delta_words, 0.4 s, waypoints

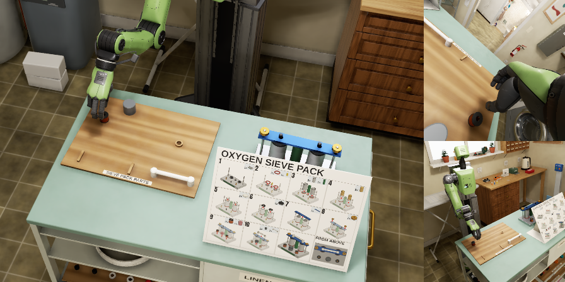R -294 1392 1251, -13 99 -6, -21 -9 -97, 40, tips 15 19 124, 24 74 126, 7 74 125, -10 40 66. Base. Camera 1500, 3 78 63, 100 -4 0

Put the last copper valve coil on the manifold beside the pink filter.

R left 6 down 48 away 44 tipnear 1 cw 5t500500500i500500500m500500500r500500499 B500500500
